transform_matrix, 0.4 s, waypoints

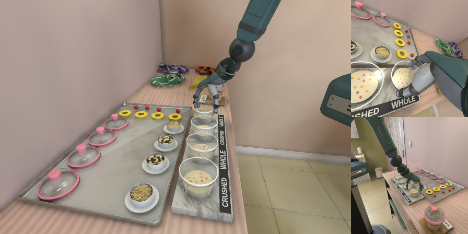R 457 300 78, -14 8 -99, 92 39 -10, 79, tips 15 1 124, 21 97 125, 5 94 125. Base. Camera -125 596 375, 85 -25 -46, -30 -95 -2
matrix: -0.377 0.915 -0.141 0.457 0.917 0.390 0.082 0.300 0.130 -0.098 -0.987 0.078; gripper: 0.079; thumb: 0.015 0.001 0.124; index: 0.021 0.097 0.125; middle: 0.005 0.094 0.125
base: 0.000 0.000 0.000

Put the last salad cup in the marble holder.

matrix: -0.361 0.922 -0.141 0.461 0.923 0.374 0.085 0.293 0.131 -0.100 -0.986 0.068; gripper: 0.064; thumb: 0.015 0.012 0.125; index: 0.021 0.090 0.127; middle: 0.004 0.093 0.125
base: 0.000 0.000 0.001
